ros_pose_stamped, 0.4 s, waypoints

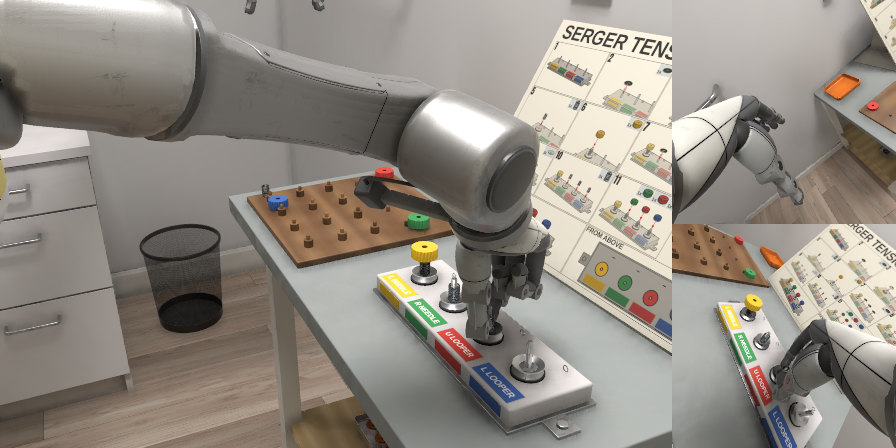R 644 -390 860, 0 0 -100, 72 69 0, 2, tips 17 37 122, 19 64 124, 7 48 70, -11 46 62. L 584 338 1087, 0 0 -100, -100 0 0, 104, tips 9 10 133, 25 -112 135, 6 -113 135, -11 -113 131. Base. Camera 381 -900 1222, 20 89 -41, 97 -24 -4
right_pose: {position: {x: 0.6436, y: -0.3902, z: 0.8600}, orientation: {x: -0.391, y: -0.920, z: -0.003, w: 0.000}}
right_gripper: {position: 0.0023}
right_thumb: {thumb_x: 0.0175, thumb_y: 0.0371, thumb_z: 0.1220}
right_index: {index_x: 0.0189, index_y: 0.0636, index_z: 0.1243}
right_middle: {middle_x: 0.0074, middle_y: 0.0478, middle_z: 0.0696}
right_ring: {ring_x: -0.0108, ring_y: 0.0456, ring_z: 0.0619}
left_pose: {position: {x: 0.5838, y: 0.3379, z: 1.0870}, orientation: {x: 0.707, y: -0.707, z: 0.000, w: 0.001}}
left_gripper: {position: 0.1037}
left_thumb: {thumb_x: 0.0088, thumb_y: 0.0100, thumb_z: 0.1331}
left_index: {index_x: 0.0249, index_y: -0.1124, index_z: 0.1349}
left_middle: {middle_x: 0.0065, middle_y: -0.1126, middle_z: 0.1353}
left_ring: {ring_x: -0.0113, ring_y: -0.1133, ring_z: 0.1313}
base: {forward: 0.0000, left: 0.0000, turn_left: 0.000}

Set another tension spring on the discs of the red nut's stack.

right_pose: {position: {x: 0.6437, y: -0.3902, z: 0.8598}, orientation: {x: -0.391, y: -0.920, z: -0.003, w: 0.000}}
right_gripper: {position: 0.0104}
right_thumb: {thumb_x: 0.0164, thumb_y: 0.0306, thumb_z: 0.1221}
right_index: {index_x: 0.0178, index_y: 0.0711, index_z: 0.1234}
right_middle: {middle_x: 0.0074, middle_y: 0.0468, middle_z: 0.0726}
right_ring: {ring_x: -0.0109, ring_y: 0.0446, ring_z: 0.0649}
left_pose: {position: {x: 0.5837, y: 0.3378, z: 1.0871}, orientation: {x: 0.707, y: -0.707, z: 0.000, w: 0.001}}
base: {forward: 0.0001, left: -0.0001, turn_left: 0.000}
